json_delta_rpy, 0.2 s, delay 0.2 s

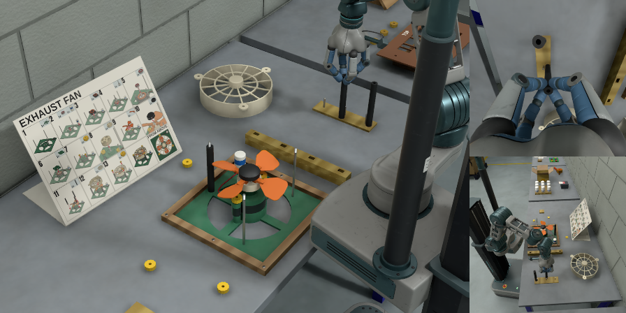R 453 -267 945, 0 0 -100, 56 83 0, 11, tips 0 -15 156, 16 0 156, 0 15 157, -14 0 157. Base. Camera -609 1089 2024, 58 -52 -63, -67 -74 0

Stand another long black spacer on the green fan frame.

{"arm": {"position": {"x": 0.0, "y": 0.0, "z": 10.7}, "grip": 0.00}}
